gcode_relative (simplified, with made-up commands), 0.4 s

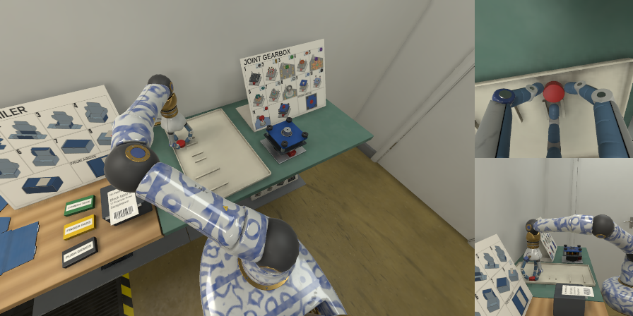R 588 93 27, 0 0 -100, 79 -61 0, 39, tips 0 -27 146, 25 14 146, -24 14 147. Base. Camera 6 118 613, 54 -27 -80, -45 -89 0

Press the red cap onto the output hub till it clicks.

G91 G1 X-0.1 Y0.6 Z-4.9 A0.0 B0.0 C0.0 S36.8
M100 (thumb) 0.0 2.1 0.0
M100 (index) -1.9 -1.5 0.0
M100 (middle) 2.5 -1.7 -0.5
